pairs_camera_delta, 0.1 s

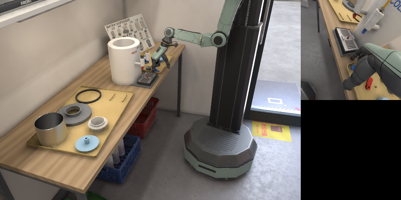R 74 -221 1875, 19 83 53, -92 34 -21, 71, tips 19 -5 149, 19 118 150, 8 53 90, -13 48 79. Base. Camera 1683, -4 -83 -55

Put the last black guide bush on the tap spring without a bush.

position x=+10 y=+3 z=-3 rotation rx=+0.1 ry=+0.1 rz=-0.4 grip=-1 thumb thumb_x=+1 thumb_y=+0 thumb_z=+0 index index_x=+0 index_y=-1 index_z=+0 middle middle_x=+0 middle_y=+0 middle_z=+0 ring ring_x=+0 ring_y=+0 ring_z=+0 | base forward=+0 left=+0 turn_left=+0.0
